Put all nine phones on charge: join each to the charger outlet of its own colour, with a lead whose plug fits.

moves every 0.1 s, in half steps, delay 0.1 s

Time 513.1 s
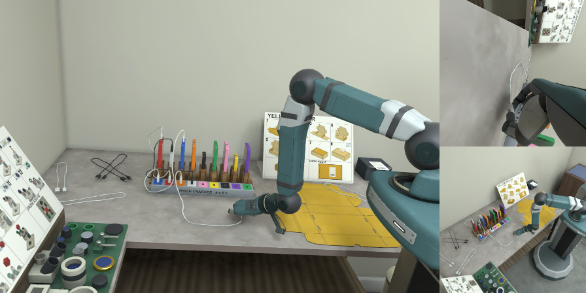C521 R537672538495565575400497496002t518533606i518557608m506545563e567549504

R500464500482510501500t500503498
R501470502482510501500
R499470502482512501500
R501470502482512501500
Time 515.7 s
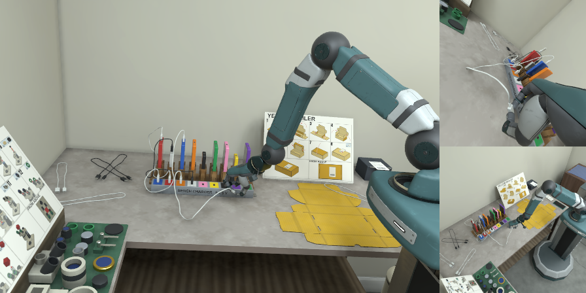C521 R530657543499600508425494566002t518533607i519557608m506545563e577524500

hold
R500500500
hold
R498498501498502501500t501509495i502489494
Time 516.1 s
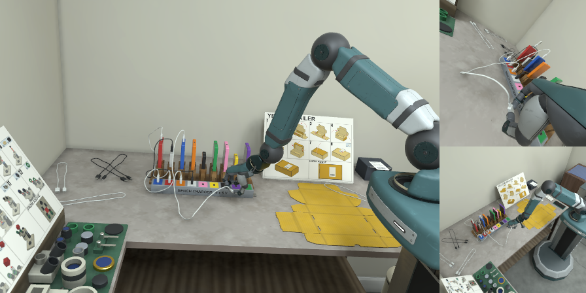C521 R529657544496600504430495571002t518533607i519557608m506545563e577525500

R491492505493510506500t501512494i503486492
R481488508489518514500t501512493
R478486509488522516500i503486491
R478484511488524516500t501513493
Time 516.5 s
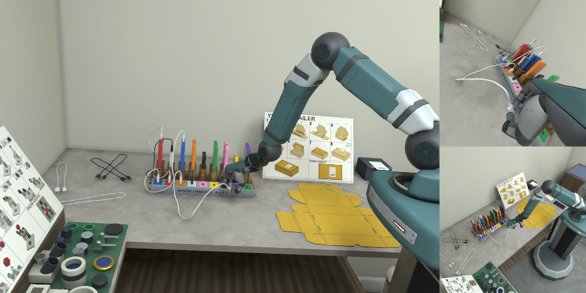C521 R526656544490599499437494578002t518533607i518557609m506545563e577524500

R478484511488524516500
R480486510488522516500
R487492506493514511500
hold
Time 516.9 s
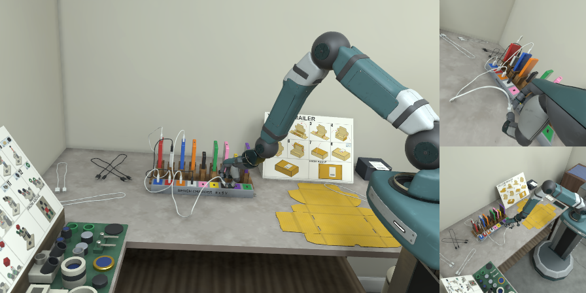C521 R521652546477597493452495588002t518533607i519557609m506545563e577524500

hold
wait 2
R477478528503496495500
R454454557506492492500
R448446570506490492500
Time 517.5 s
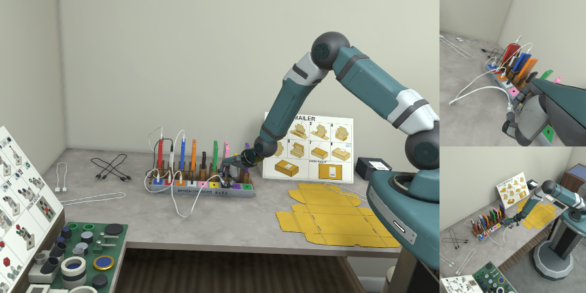C521 R519651549478597493451495587002t518533607i519557609m506545563e577524500

R449446569506490492500
R449446569506490492500
R452448570506492492500
R454450572
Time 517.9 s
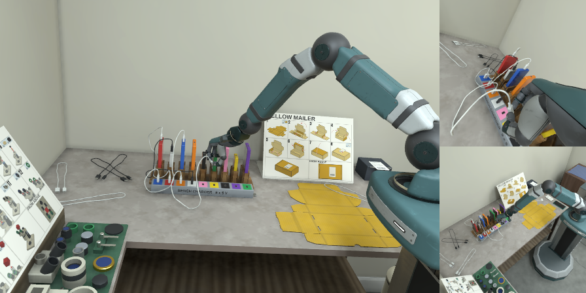C521 R508639564485599496445495583002t518533607i519557609m506545563e577525501

R460454570502502501500
R477470555498512509500
R492486538495522518500t501512493
R502496527494526521500
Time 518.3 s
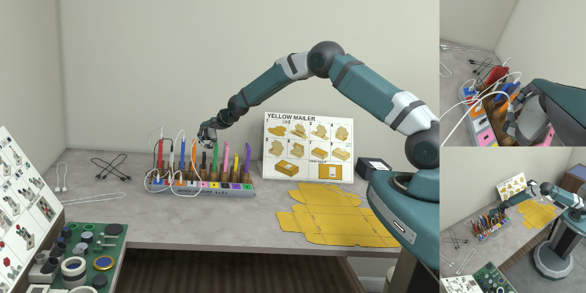C521 R500630579485599496446495584002t518533607i519557609m506545563e576531504

R506500521492526521500
R506502521492526521500
R506502521492526523500
R508502521492526523500
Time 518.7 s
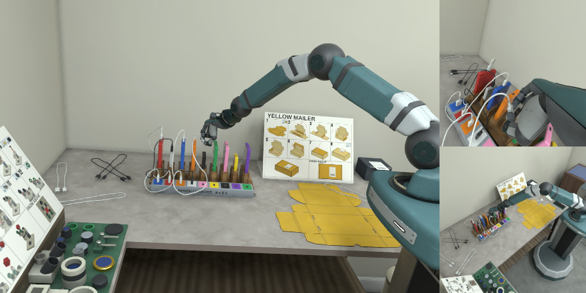C521 R500629584468595495465493593002t518533607i519557609m506545563e577532506

R508502521492524521500
R506502519492524521500
R504500520490524524500
R506500521490524524500
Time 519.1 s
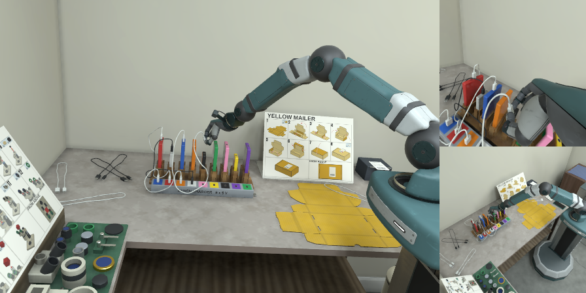C521 R500629588452588497484495599002t518533607i519557609m506545563e579534508

R508502521490524524500
R508502521490522524500
R506502519492520521500
R503502512496512514500
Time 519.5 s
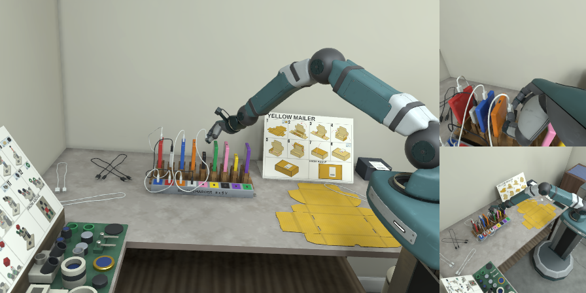C521 R501629593436577501503501600002t518533607i519557609m506545563e579535510

hold
hold
hold
R473502514497498497500
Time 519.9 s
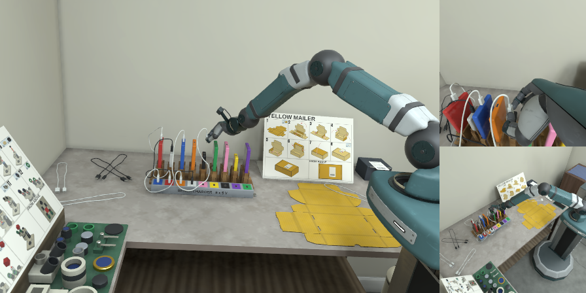C521 R501629594432573503508503600002t518533607i519557609m506545563e580536510

R446504528494496493500
R444506529493496492500t502513493
R458502521496496495500t502516491i503483489
R471500515499496496500t503519488i504481486
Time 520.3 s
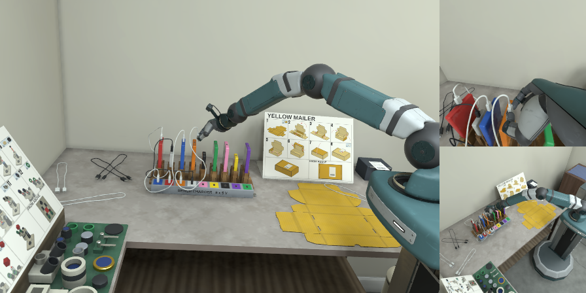C521 R491630599435576498506508600002t518533607i519557609m506545563e576546512

R478502511499498496500t503519489
R487508506t502515492i503485490m500500499
R497510503t501512493i502487492
R502510499
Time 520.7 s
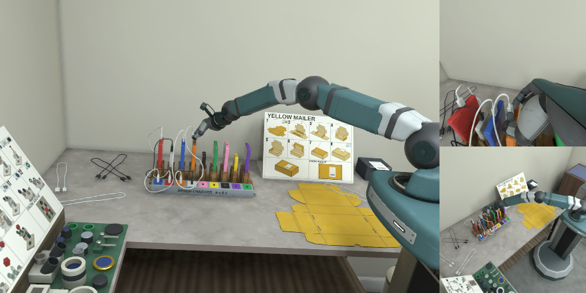C521 R487631601437578496504508600002t519533607i518557608m506545562e575555512

R502510499
R500508500
hold
R500502500500500500500t502513493i500486490m500500501
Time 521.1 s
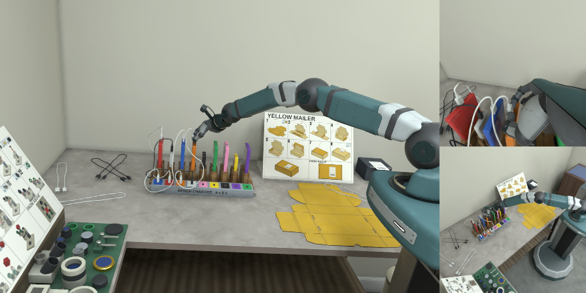C521 R488633601437577496504508600002t518534606i522556609m506545562e575557512

hold
hold
Rt502516491i503483489
Rt501519489i504481487
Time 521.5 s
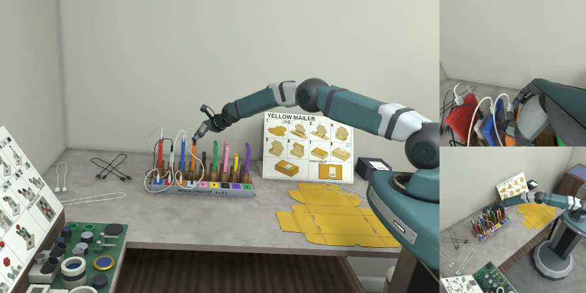C521 R488633601437577496504508600002t519533607i518557608m506545562e575557512

Rt501523485i505478483
R499504498t502525483i506477481
R499506498t502526482i506476480
R500508500
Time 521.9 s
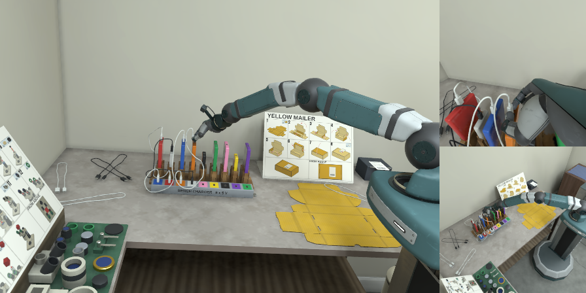C521 R488633601437577496504508600002t520533607i519557608m506545563e575557512

hold
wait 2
R500506500
R502506499
R504506499
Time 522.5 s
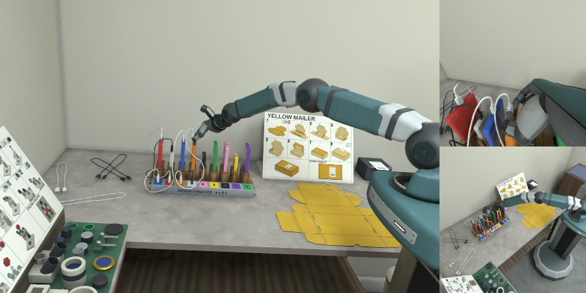C521 R488633601437577496504508600002t520533607i518557608m506545563e575557512

R506504498
R504506501499500498500
R504506501499500496500
hold
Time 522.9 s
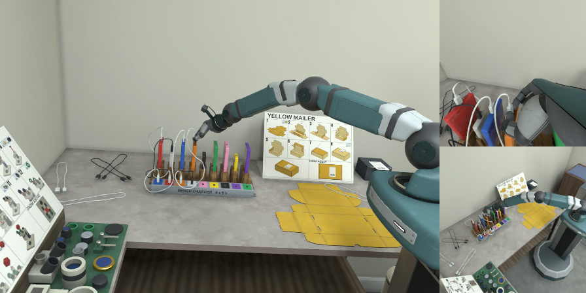C521 R489633601437578496504508600002t520534607i518557608m506545563e575556513

R504504501499500498500
R504504501500496492500
R501504504500492485500
R499504504501488483500
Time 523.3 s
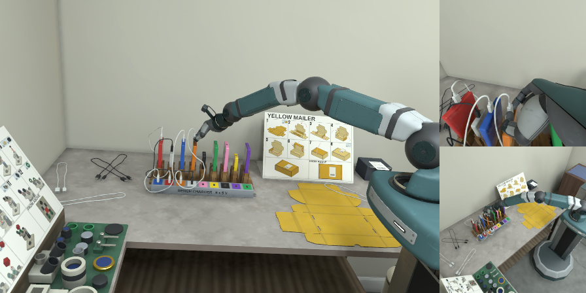C521 R489633601440580495503508600002t520534607i518557608m506545563e575556513

R501504504502486485500
R501506504503490489500
R503506503504492493500
R503506503505494494500
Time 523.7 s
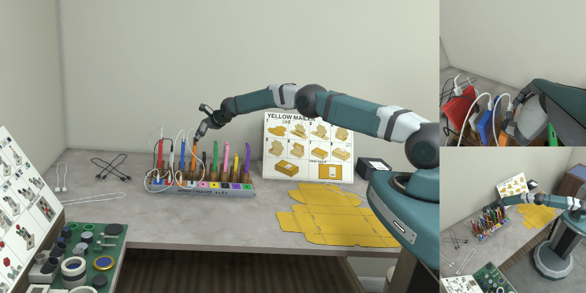C521 R489633602449585491495507600002t520533607i518556608m506545563e575562513

R503506503503496497500
R505506503504498501500t500526481
R504508501507500504500
R504508501505500503500
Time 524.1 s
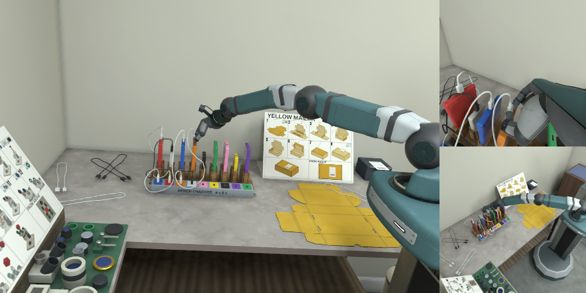C521 R489633602451587492491504600002t521533607i518556608m506545563e575561513

hold
hold
R506506498502498499500t499523483i505478483
R507506496506494498500t499522485i505479485
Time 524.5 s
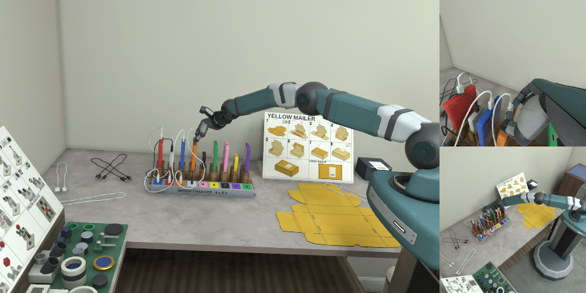C521 R490633602449586494491501600002t520533607i518556608m506545563e575559513

R507506496508494498500t499520486i505480486
R507506496508494498500t498519487i504481486
R506506498504498499500t498518488i504482487
R501504502
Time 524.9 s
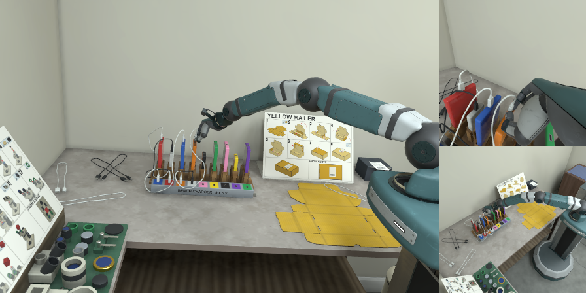C521 R491633602450587497487496599002t519534607i518557609m506545563e575556513

R501506504t500517489i504482487
R501506504
Rt501516490i504482488
hold
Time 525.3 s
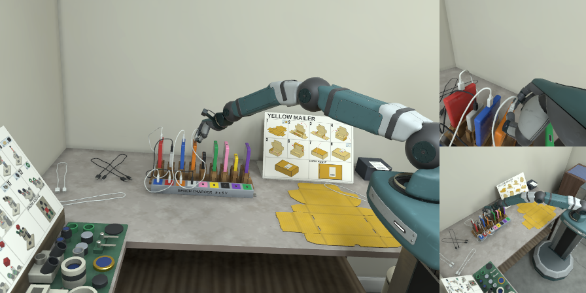C521 R491633602450587497487496599002t518534607i519557609m506545563e575556513

hold
hold
R498504499498500499500t502523485i506477482
R495502497494500495500t502525482i506475479
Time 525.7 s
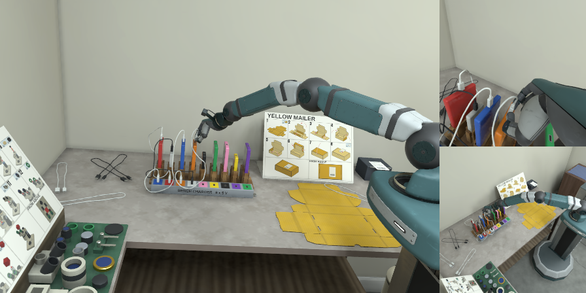C521 R491633602450587497487496599002t518534607i518557609m506545563e575556513

R496502499490502495500t503527481i507474478
R496502499488504495500
R495502497489504497500
R495504497492504500500
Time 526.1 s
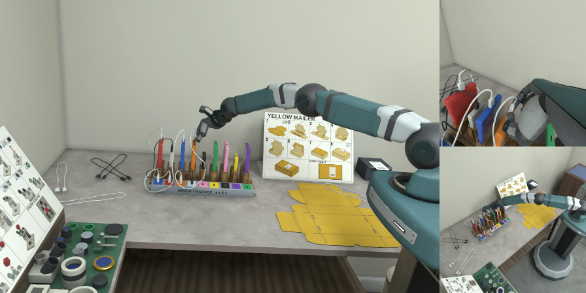C521 R490633602453588492489504599002t517534607i518557609m506545563e575561513

R497504497494504502500
R499504496496504501500
hold
hold
